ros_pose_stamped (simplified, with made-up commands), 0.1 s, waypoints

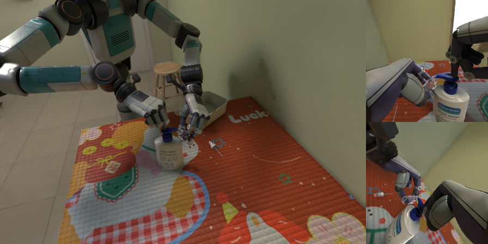R 540 -331 930, 37 0 -93, 93 0 37, 0, tips 21 45 80, 18 46 118, 6 37 87, -9 31 78, -19 32 71. L 588 -292 889, -10 -64 -76, -88 42 -24, 21, tips 14 -29 121, 23 -65 123, 5 -66 122, -8 -29 64, -17 -31 56. Camera 834 -674 1319, -42 64 -64, 86 51 -6
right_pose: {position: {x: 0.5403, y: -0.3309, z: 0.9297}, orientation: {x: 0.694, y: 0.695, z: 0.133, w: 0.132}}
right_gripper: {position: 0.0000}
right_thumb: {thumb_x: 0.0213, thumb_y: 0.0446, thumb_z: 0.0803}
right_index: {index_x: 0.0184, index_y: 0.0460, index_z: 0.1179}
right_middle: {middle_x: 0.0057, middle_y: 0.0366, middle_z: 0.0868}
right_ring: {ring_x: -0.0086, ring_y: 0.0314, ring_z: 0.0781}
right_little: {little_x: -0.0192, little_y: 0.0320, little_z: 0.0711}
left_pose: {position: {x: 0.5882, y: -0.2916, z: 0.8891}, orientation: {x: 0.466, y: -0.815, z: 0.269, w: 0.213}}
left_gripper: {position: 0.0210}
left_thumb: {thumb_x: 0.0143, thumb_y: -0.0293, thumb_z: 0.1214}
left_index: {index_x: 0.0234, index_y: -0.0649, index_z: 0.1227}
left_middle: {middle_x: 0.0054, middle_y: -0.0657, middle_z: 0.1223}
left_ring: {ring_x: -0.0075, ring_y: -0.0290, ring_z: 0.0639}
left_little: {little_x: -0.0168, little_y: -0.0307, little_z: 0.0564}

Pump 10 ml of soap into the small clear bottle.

right_pose: {position: {x: 0.5405, y: -0.3310, z: 0.9142}, orientation: {x: 0.695, y: 0.695, z: 0.129, w: 0.129}}
right_thumb: {thumb_x: 0.0216, thumb_y: 0.0451, thumb_z: 0.0805}
right_index: {index_x: 0.0174, index_y: 0.0520, index_z: 0.1199}
right_middle: {middle_x: 0.0058, middle_y: 0.0366, middle_z: 0.0868}
right_ring: {ring_x: -0.0084, ring_y: 0.0313, ring_z: 0.0782}
right_little: {little_x: -0.0190, little_y: 0.0320, little_z: 0.0710}
left_pose: {position: {x: 0.5892, y: -0.2915, z: 0.8883}, orientation: {x: 0.467, y: -0.815, z: 0.268, w: 0.214}}
left_gripper: {position: 0.0065}
left_thumb: {thumb_x: 0.0180, thumb_y: -0.0554, thumb_z: 0.1104}
left_index: {index_x: 0.0215, index_y: -0.0497, index_z: 0.1185}
left_middle: {middle_x: 0.0058, middle_y: -0.0513, middle_z: 0.1164}
left_ring: {ring_x: -0.0079, ring_y: -0.0289, ring_z: 0.0631}
left_little: {little_x: -0.0165, little_y: -0.0305, little_z: 0.0582}
